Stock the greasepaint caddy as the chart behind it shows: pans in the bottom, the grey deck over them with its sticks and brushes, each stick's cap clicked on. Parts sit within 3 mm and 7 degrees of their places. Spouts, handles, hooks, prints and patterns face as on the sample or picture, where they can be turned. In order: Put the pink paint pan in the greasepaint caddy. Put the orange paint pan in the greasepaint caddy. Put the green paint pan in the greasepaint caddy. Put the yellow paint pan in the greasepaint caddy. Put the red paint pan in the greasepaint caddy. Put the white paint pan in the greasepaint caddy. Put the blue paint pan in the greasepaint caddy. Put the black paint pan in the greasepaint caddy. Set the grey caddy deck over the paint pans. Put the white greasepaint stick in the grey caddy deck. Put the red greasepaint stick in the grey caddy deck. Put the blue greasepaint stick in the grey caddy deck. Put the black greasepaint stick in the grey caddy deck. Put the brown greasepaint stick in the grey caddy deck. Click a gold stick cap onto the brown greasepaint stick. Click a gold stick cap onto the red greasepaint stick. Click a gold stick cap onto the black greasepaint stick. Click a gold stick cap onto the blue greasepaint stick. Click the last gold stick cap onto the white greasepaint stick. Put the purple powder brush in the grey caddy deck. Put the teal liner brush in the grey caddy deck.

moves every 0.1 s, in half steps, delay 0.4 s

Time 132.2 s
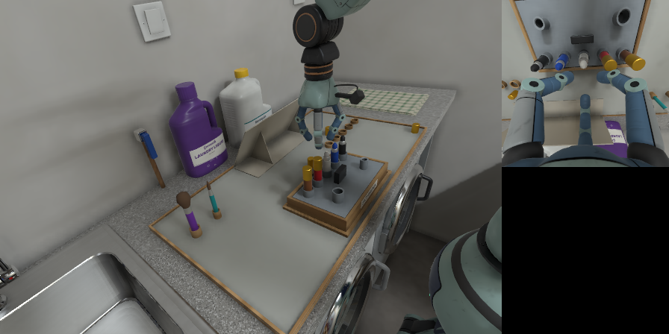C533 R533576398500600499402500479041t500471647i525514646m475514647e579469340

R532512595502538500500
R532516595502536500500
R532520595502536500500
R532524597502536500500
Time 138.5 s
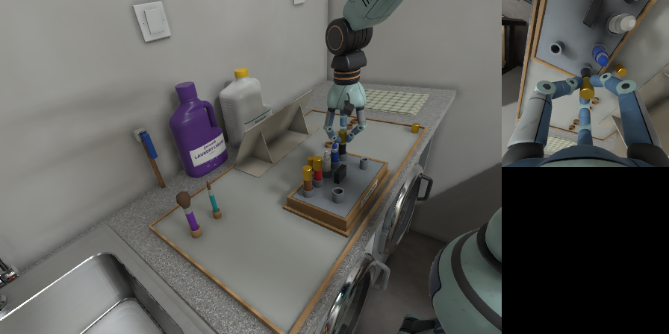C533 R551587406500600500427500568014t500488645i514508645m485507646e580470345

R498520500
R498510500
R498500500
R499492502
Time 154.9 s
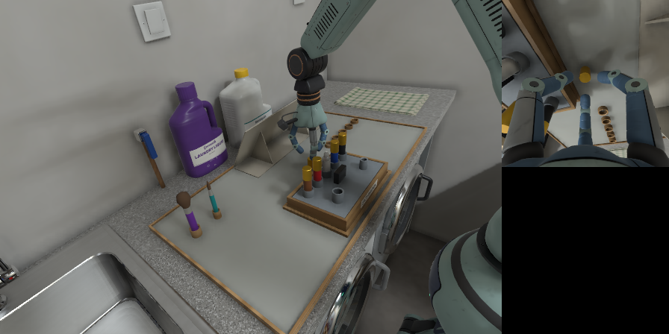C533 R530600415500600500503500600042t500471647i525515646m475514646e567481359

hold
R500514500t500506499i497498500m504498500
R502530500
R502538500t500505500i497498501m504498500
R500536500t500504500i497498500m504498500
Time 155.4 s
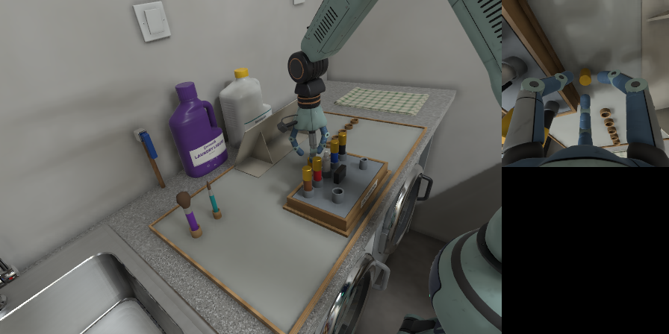C533 R530600415500600500504500600042t500471647i525515646m475514646e566481360

R500520500t500504500i496498500m504498500
Rt500505500i496497500m504498500
R500500500t500504500i496498500m504497500
Rt500504500i496498500m504497500
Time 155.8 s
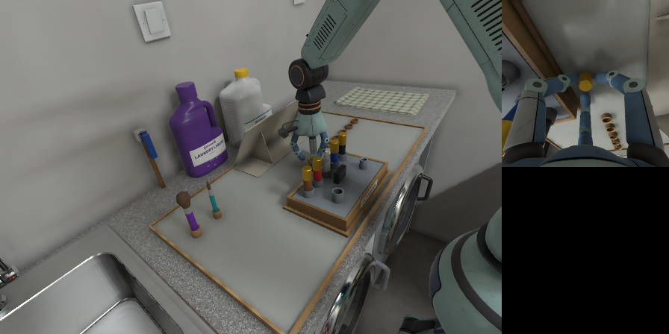C533 R531606415500600500504500600033t500477646i523513647m479512646e564484363

Rt500504500i496498500m504497500
Rt500504500i496498500m504498500
Rt500501500i499500500m501500500
Rt500504498i494497497m506497497
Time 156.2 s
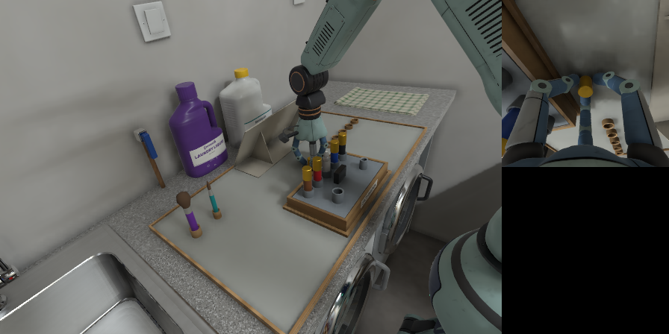C533 R530608415500600500504500600021t500483646i517510647m484509647e564484363

R500498500t500508496i489494494m511493494
R500486500t500510494i486492492m514491491
R500470500t500510495m513492492
R501446496500504500500
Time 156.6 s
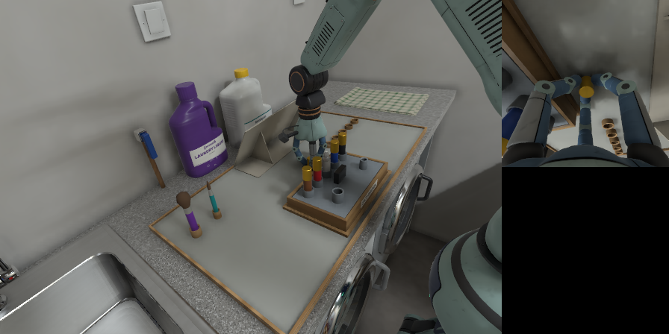C533 R530608415500600500504500600019t500484647i516510647m485509647e564484363

R502424491500508500500
R505412478500510500500
R507404463500510500500
R511416444500510498500
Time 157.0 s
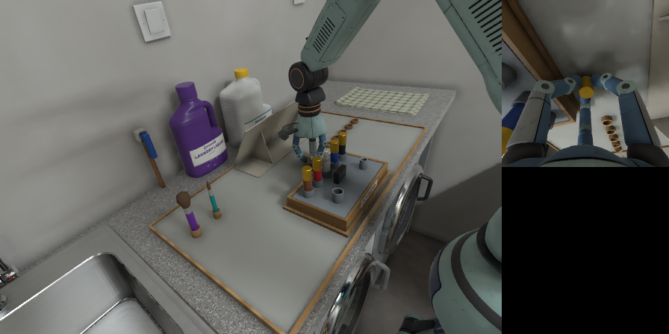C533 R530603415500600500504500600016t500485646i515509646m487508646e566481360

R513432429500512498500
R515456418500510500500
R516478422498508500500
R511502446498506499500
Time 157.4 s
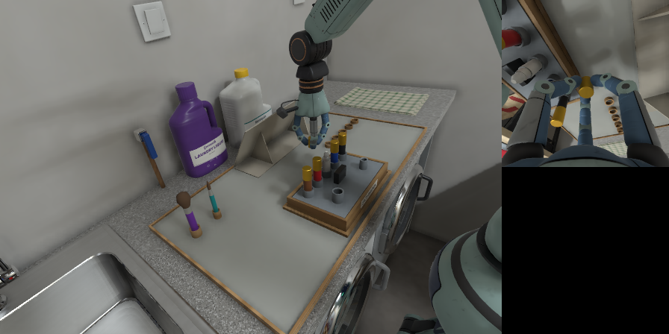C533 R532584409500600500511500599016t500485646i515509646m487508646e574472347

R506518468
R501516487
R500508498
hold
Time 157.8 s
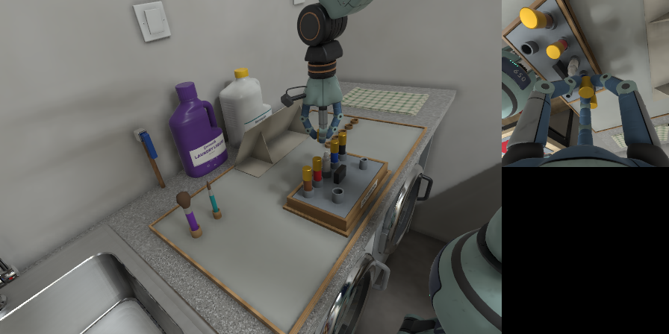C533 R535576391500600500519500598016t500485646i515509646m487508646e582467334

hold
hold
hold
hold
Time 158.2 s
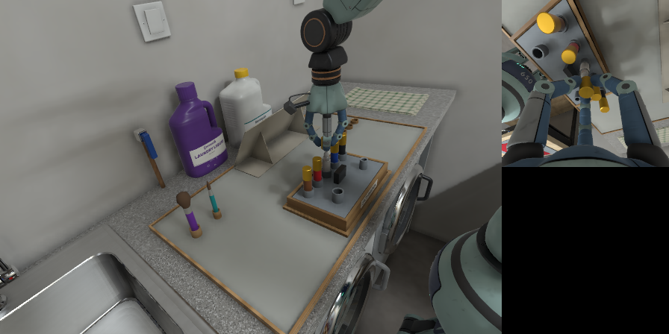C533 R535579389500600500519500598016t500485646i515509646m487508646e581467335

hold
R501508498t500516491i479488487m520488486
R503516495t500525485i469482477m530482476
R501522496t500526484i468482475m531482475
R500524498m531482475
R500524498t500525484
R501522498
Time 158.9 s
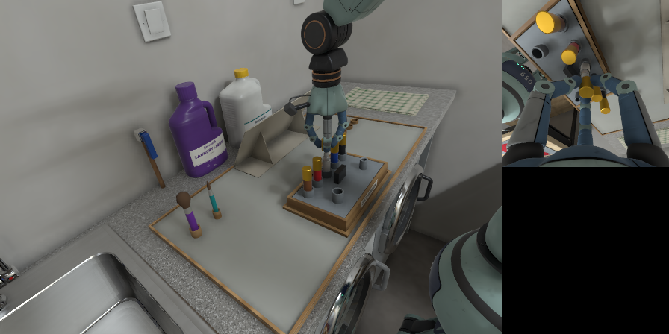C533 R536581389500600500519500598014t500486646i514508646m487507645e581467335

R500522500
R500524500
R500522500
R500524500
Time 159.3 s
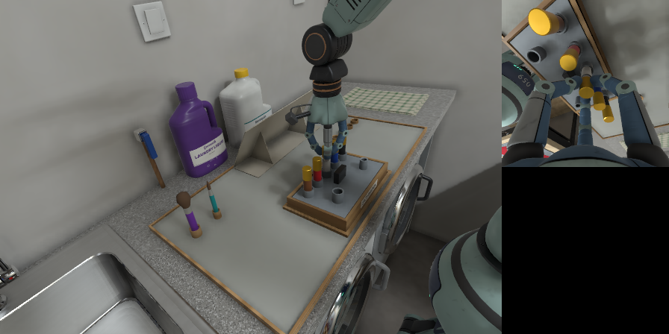C533 R536586388500600500519500598014t500486645i514508646m487507645e579468337

hold
hold
R502510500
R502500500
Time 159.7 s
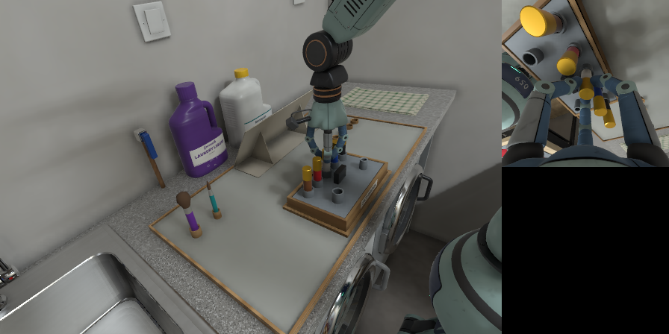C533 R535588389500600500519500598014t500487645i514509645m487507645e578469338

R500492500
R500486500
R500486500
R500492500
hold
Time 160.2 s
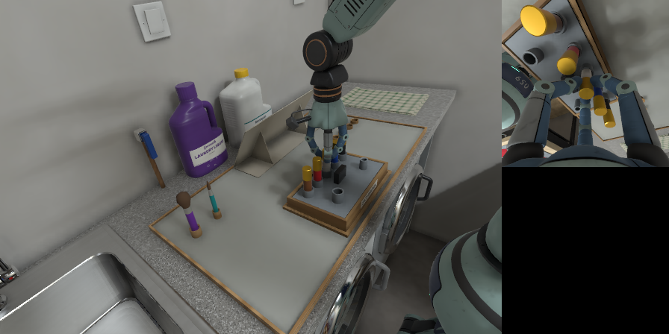C533 R536587389500600500519500598014t500486645i514508645m487507645e579468338

hold
R500504500t500523486i471483478m529483477
R500508500t500517490i478487485m523487484
R500510500t500514493i482489489m519489488
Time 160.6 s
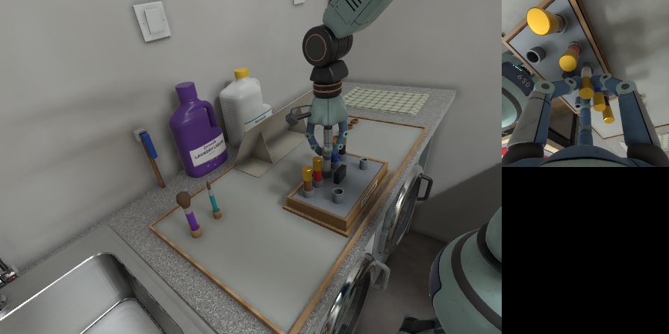C533 R536585389500600500519500598014t500486645i514508645m487507645e579468337

R500508500t500511495i485491492m516491491
Rt500510495i487493493m513492493
Rt500507497i490496496m509495496
Rt500505498i493497497m507496497
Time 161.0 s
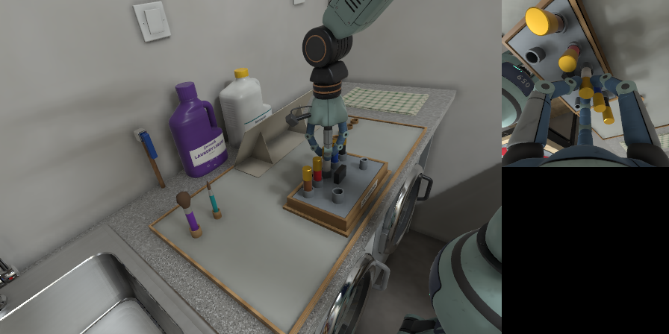C533 R536586389500600500519500598014t500486645i514508645m487507645e579468337

hold
Rt500504498i494497497m506497497
R500502500t500502499i498499499m502499499
Rt500499500i501500500m499500500
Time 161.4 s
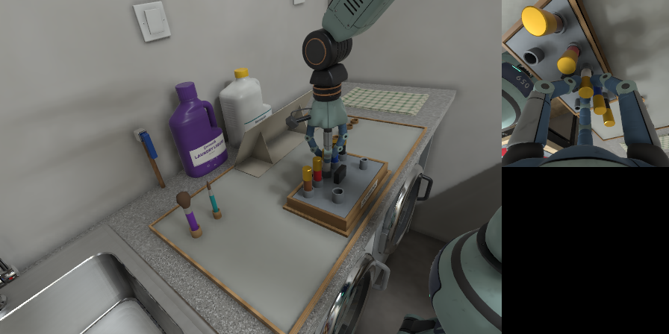C533 R536587389500600500519500598016t500485646i515509646m486508646e579468338

Rt500497500i502502500m497501500
R500498500t500495500i504502500m496502500
R500488500t500482500i515509500m484509500
R500474500t500474500i523513500m477514500
R495460497i518510500m481512500
R484452494i510506500
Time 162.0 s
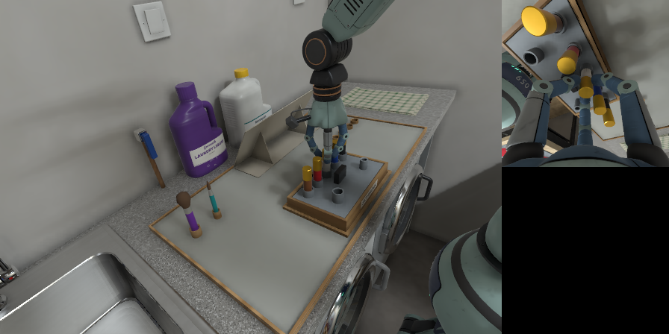C533 R536587389500600500519500598022t500481646i518510646m483509646e579468338

R461460485
R437476479
R417486471
R407492467
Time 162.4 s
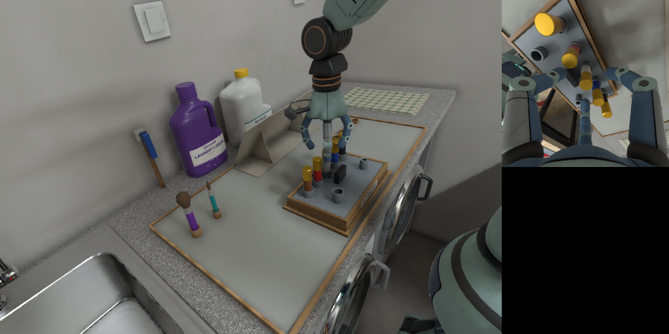C533 R534579388500600500519500598071t500456646i538522646m462522647e581467334

R403496464
R403498464
R405498466
R405500466
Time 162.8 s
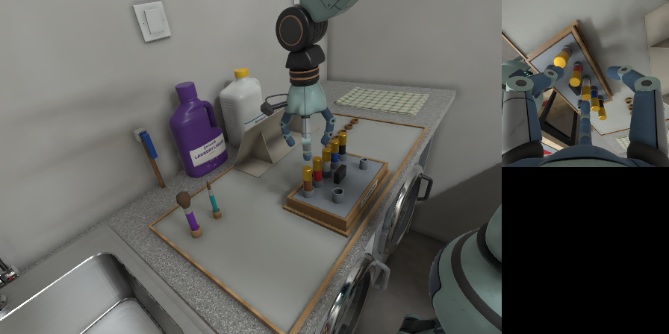C533 R515575381501600500519500598073t500455646i539522646m461523647e576468335

R405500466
R403500464500500502500
R403500464
R403502464
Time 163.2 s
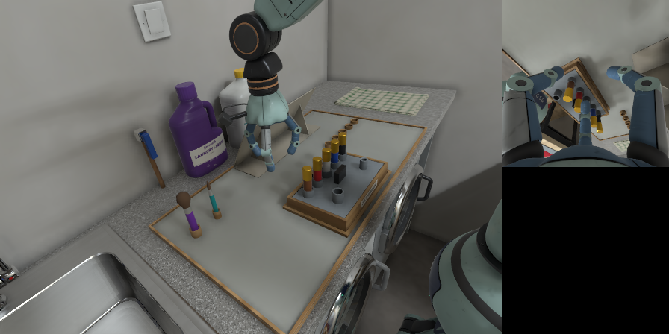C533 R494575373501600500519500598073t500455646i539522646m461523647e565473337

R403502464
R405500466
R410500469
R417502471
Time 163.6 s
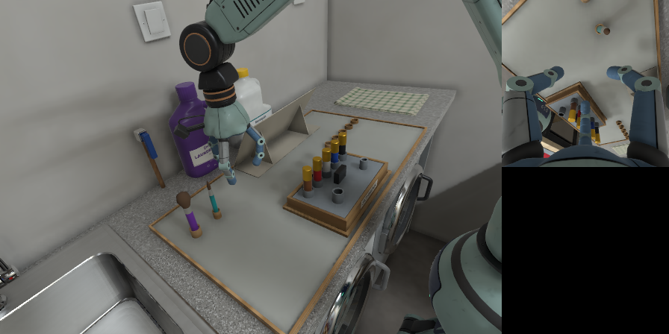C533 R476574367501600500519500598073t500455646i539522646m461523647e551480338

R439504478
R461504485
R480504493
R493504498
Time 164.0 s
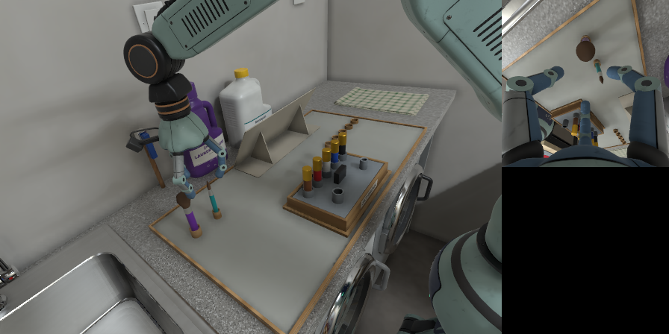C533 R454575359501600500519500598073t500455646i539522646m461523647e537491337

hold
hold
hold
hold
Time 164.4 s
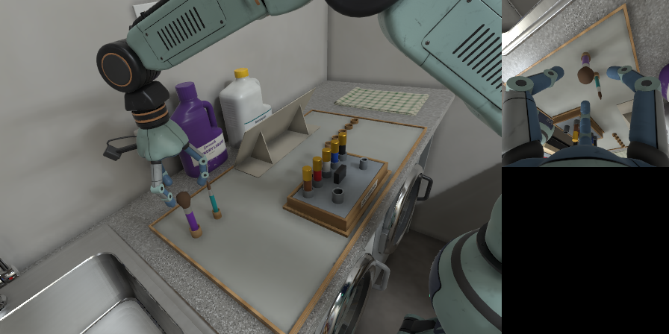C533 R450576358500600500519500598073t500455646i539522646m461523647e533495336

hold
R500512500t500505500i496497500m504497500
R500526500
R498542500t500505500i496498500m504497500
R498554500t500505500i496498500m504498500
R499560502t500505500i496498500m505498500
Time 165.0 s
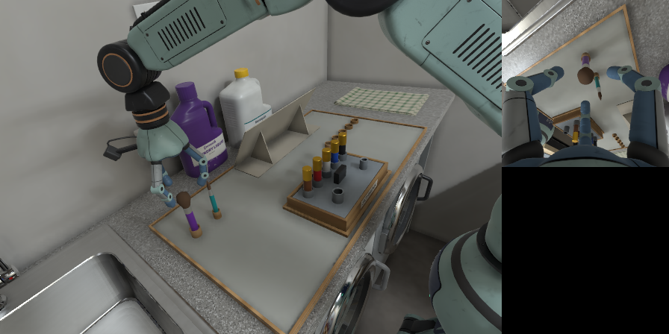C533 R450577358500600500519500598069t500458646i537521647m463521647e533495337

R500556502t500505500i496498500m505498500
R502546500t500505500i496498500m504498500
R500532500t500504500i496498500m504497500
R500516500t500504500i496498500m504497500
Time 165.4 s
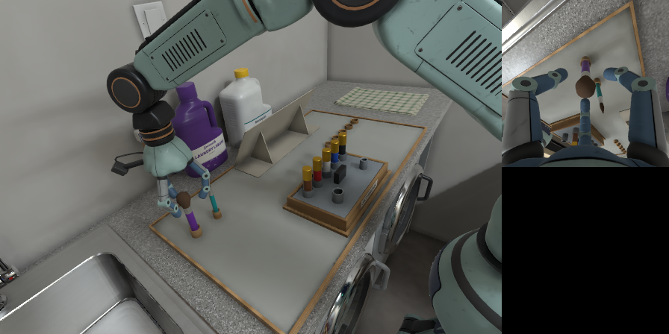C533 R450587358500600500519500598059t500463646i533519647m467519647e530498337

Rt500504500i496497500m504497500
Rt500504500i496497500m504498500
Rt500504500i496498500m504498500
Rt500504500i496498500m504498500
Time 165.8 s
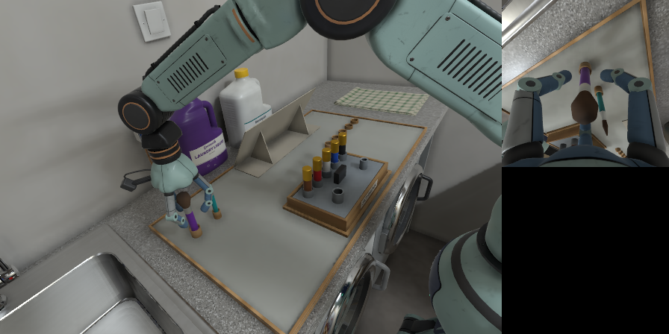C533 R450595358500600500519500598047t500469646i528516647m473516647e528500338

Rt500504500i496498500m504498500
Rt500504500i496498500m504498500
Rt500504500i496498500m504498500
Rt500504500i496498500m504497500
